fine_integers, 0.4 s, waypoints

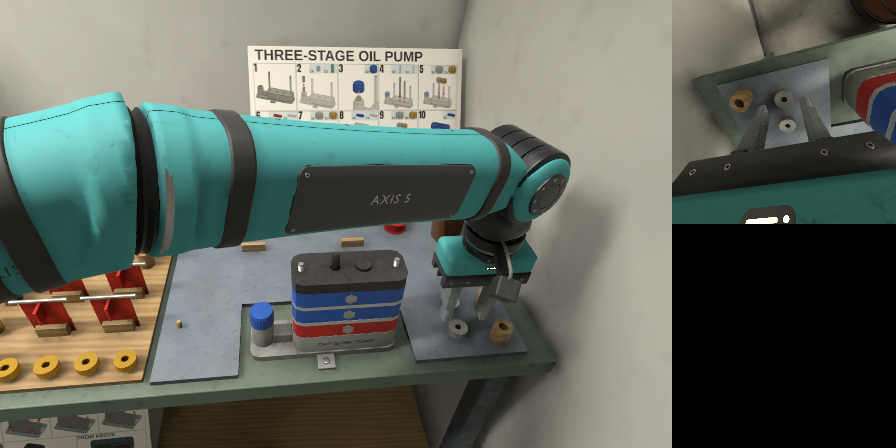R 757 -195 52, 0 0 -100, -80 61 0, 42. Camera 337 -333 512, 57 53 -63, 71 -70 5
75733,-19470,5197,-13947,28144,47,4150

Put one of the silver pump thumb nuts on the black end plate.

75743,-19518,1665,-16304,26809,-38,4150
